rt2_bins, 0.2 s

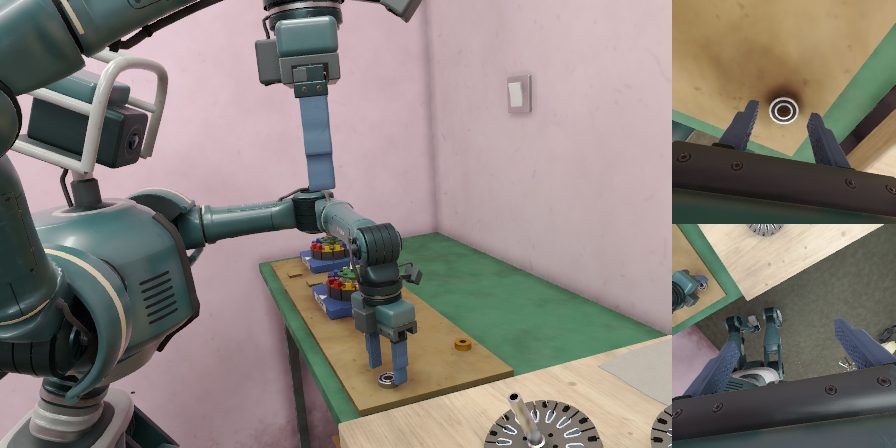R 385 -298 410, 0 0 -100, 0 -100 0, 110. L 456 -15 41, 0 0 -100, 50 -87 0, 57. Base. Camera 389 -768 465, 1 97 -23, 99 -3 -10

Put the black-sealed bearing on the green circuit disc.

0 128 128 128 128 128 128 0 128 128 122 128 128 128 141 128 128 128
